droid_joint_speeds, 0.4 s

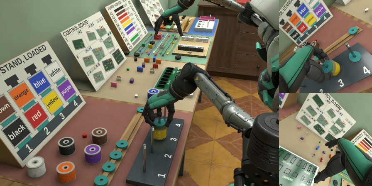R joints 119 71 -80 108 -100 82 -143, 553 -302 1027, -1 0 -100, 100 -1 -1, 96, tips 15 -12 123, 23 106 124, 6 106 125, -10 40 67, -21 39 60. L joints 104 79 -88 137 59 -73 63, 465 226 879, 0 1 -100, -100 0 0, 36, tips 15 -18 125, 24 -70 126, 6 -69 125, -10 -42 56, -22 -41 51. Torso joints 157. Base. Camera 279 1048 1436, 26 -84 -47, -96 -30 0

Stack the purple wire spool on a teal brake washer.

[0.00, 0.00, 0.00, 0.00, 0.00, 0.00, 0.00, 0.00, 0.000, 0.000, 0.000, 0.000, 0.000, 0.000, 0.000, 0.000, 0.000, 0.000, 0.000, 0.000, 0.000, 0.000, 0.000, 0.10, -0.02, 0.12, -0.02, 0.19, -0.12, -0.06, 0.37, 0.000, 0.032, 0.000, 0.000, -0.040, 0.000, 0.000, -0.039, 0.000, 0.001, 0.004, 0.011, -0.002, 0.001, 0.008, 0.000, 0.000, 0.000, 0.000]
